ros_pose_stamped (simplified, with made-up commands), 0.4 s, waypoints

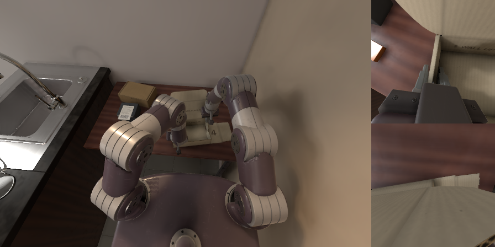R 535 -106 864, 10 2 -99, 19 -98 0, 0. L 446 111 814, 52 29 -80, 17 -96 -23, 25. Base. Head 3 57. Camera 7 2 1622, 54 3 -84, 5 -100 0
right_pose: {position: {x: 0.5347, y: -0.1059, z: 0.8644}, orientation: {x: -0.994, y: -0.093, z: -0.051, w: 0.004}}
right_gripper: {position: 0.0000}
left_pose: {position: {x: 0.4462, y: 0.1105, z: 0.8144}, orientation: {x: -0.948, y: -0.051, z: -0.283, w: 0.136}}
left_gripper: {position: 0.0253}
base: {forward: 0.0000, left: 0.0000, turn_left: 0.000}
head: {pan: 0.052, tilt: 0.995}

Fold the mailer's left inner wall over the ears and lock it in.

right_pose: {position: {x: 0.5320, y: -0.1063, z: 0.8520}, orientation: {x: -0.995, y: -0.091, z: -0.045, w: 0.003}}
left_pose: {position: {x: 0.4491, y: 0.1088, z: 0.8128}, orientation: {x: -0.948, y: -0.085, z: -0.307, w: 0.025}}
left_gripper: {position: 0.0119}
base: {forward: 0.0000, left: 0.0003, turn_left: 0.000}
